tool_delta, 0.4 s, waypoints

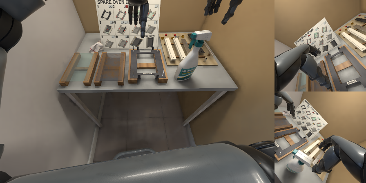R 298 155 457, 0 100 0, -30 0 95, 66, tips 17 6 124, 27 88 125, 6 88 125, -16 89 121. L 13 212 485, 0 100 0, 14 0 -99, 96, tips 17 13 122, 29 -106 123, 6 -107 125, -18 -107 121. Base. Camera 443, 0 82 57, 100 0 0

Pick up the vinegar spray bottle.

R532491499500500499501t500500500i500500500m500501500r500500500 L500500500 B500500500
